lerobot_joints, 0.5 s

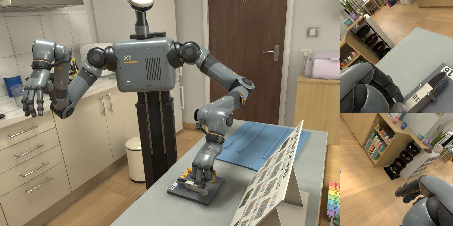R joints 19 38 9 138 41 -115 29, 480 -301 325, 0 1 -100, 100 0 0, 96, tips 17 -13 122, 29 106 123, 6 107 125, -18 107 121. L joints 16 55 -29 107 53 -54 4, 577 252 65, 1 1 -100, -85 53 -1, 15, tips 17 -31 123, 25 -62 124, 6 -62 124, -14 -43 56. Torso joints 706. Base. Camera 1338 241 596, -93 -10 -34, -8 99 -7
{"right_j1.pos": 19.4, "right_j2.pos": 38.4, "right_j3.pos": 8.8, "right_j4.pos": 137.5, "right_j5.pos": 41.0, "right_j6.pos": -114.7, "right_j7.pos": 28.8, "right_grip.pos": 100, "right_thumb_x.pos": 16.9, "right_thumb_y.pos": -12.7, "right_thumb_z.pos": 121.9, "right_index_x.pos": 29.1, "right_index_y.pos": 106.0, "right_index_z.pos": 123.5, "right_middle_x.pos": 5.6, "right_middle_y.pos": 107.0, "right_middle_z.pos": 124.6, "right_ring_x.pos": -18.0, "right_ring_y.pos": 106.8, "right_ring_z.pos": 121.1, "left_j1.pos": 16.3, "left_j2.pos": 55.1, "left_j3.pos": -29.0, "left_j4.pos": 107.0, "left_j5.pos": 53.0, "left_j6.pos": -53.6, "left_j7.pos": 3.6, "left_grip.pos": 16, "left_thumb_x.pos": 16.8, "left_thumb_y.pos": -30.7, "left_thumb_z.pos": 123.0, "left_index_x.pos": 24.9, "left_index_y.pos": -61.9, "left_index_z.pos": 124.5, "left_middle_x.pos": 5.6, "left_middle_y.pos": -62.4, "left_middle_z.pos": 124.2, "left_ring_x.pos": -13.5, "left_ring_y.pos": -42.6, "left_ring_z.pos": 56.3, "t1.pos": 705.6, "forward.pos": 0.0, "left.pos": 0.0, "turn_left.pos": 0.0}

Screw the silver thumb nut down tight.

{"right_j1.pos": 19.4, "right_j2.pos": 38.4, "right_j3.pos": 8.7, "right_j4.pos": 137.5, "right_j5.pos": 41.0, "right_j6.pos": -114.7, "right_j7.pos": 28.8, "right_grip.pos": 100, "right_thumb_x.pos": 16.8, "right_thumb_y.pos": -12.7, "right_thumb_z.pos": 121.9, "right_index_x.pos": 29.1, "right_index_y.pos": 105.9, "right_index_z.pos": 123.5, "right_middle_x.pos": 5.6, "right_middle_y.pos": 107.0, "right_middle_z.pos": 124.6, "right_ring_x.pos": -18.0, "right_ring_y.pos": 106.8, "right_ring_z.pos": 121.1, "left_j1.pos": 21.3, "left_j2.pos": 57.4, "left_j3.pos": -30.0, "left_j4.pos": 101.7, "left_j5.pos": 72.1, "left_j6.pos": -54.7, "left_j7.pos": -20.5, "left_grip.pos": 0, "left_thumb_x.pos": 17.9, "left_thumb_y.pos": -45.6, "left_thumb_z.pos": 118.0, "left_index_x.pos": 23.9, "left_index_y.pos": -52.1, "left_index_z.pos": 121.4, "left_middle_x.pos": 5.6, "left_middle_y.pos": -53.6, "left_middle_z.pos": 121.1, "left_ring_x.pos": -13.4, "left_ring_y.pos": -42.3, "left_ring_z.pos": 56.9, "t1.pos": 705.6, "forward.pos": 0.0, "left.pos": 0.2, "turn_left.pos": 0.0}
